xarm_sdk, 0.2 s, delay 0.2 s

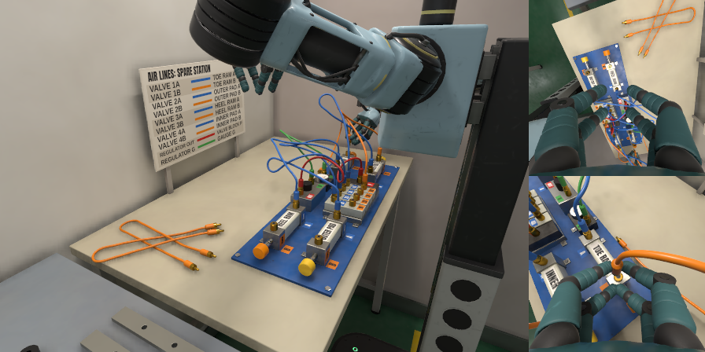R 301 -407 120, 39 56 -73, 82 -57 0, 7, tips 19 -12 129, 19 12 130, -19 4 130, -19 -5 130. L 346 199 397, 0 0 -100, 96 -28 0, 26, tips 18 21 131, 19 -21 131, -19 -21 131, -19 21 131. Base. Camera -17 790 495, 47 -79 -40, -86 -51 -2
right.set_servo_cartesian([300.5, -407.1, 119.7, -179.8, -42.9, 55.1])
right.set_gripper_position(57)
right.move_thumb(18.7, -11.6, 129.3)
right.move_index(18.6, 12.0, 130.1)
right.move_middle(-18.6, 4.1, 130.0)
right.move_ring(-18.6, -4.8, 130.0)
left.set_servo_cartesian([345.9, 199.4, 396.6, -179.9, -0.1, 74.0])
left.set_gripper_position(195)
left.move_thumb(18.3, 20.8, 130.7)
left.move_index(18.6, -21.0, 131.0)
left.move_middle(-18.6, -20.6, 131.1)
left.move_ring(-18.6, 20.9, 131.3)
base.move(0.0, 0.0, 0.0)

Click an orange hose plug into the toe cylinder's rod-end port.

right.set_servo_cartesian([311.6, -407.6, 120.5, -180.0, -42.8, 55.2])
right.set_gripper_position(0)
right.move_thumb(18.6, 16.5, 112.3)
right.move_index(19.6, -32.9, 90.2)
right.move_middle(-18.6, -35.2, 91.4)
right.move_ring(-18.6, 35.7, 92.2)
left.set_servo_cartesian([345.9, 199.5, 396.6, -179.8, -0.1, 74.0])
left.move_index(18.6, -21.8, 131.0)
left.move_middle(-18.6, -20.4, 131.1)
left.move_ring(-18.6, 21.1, 131.3)
base.move(-8.4, 0.0, 0.0)
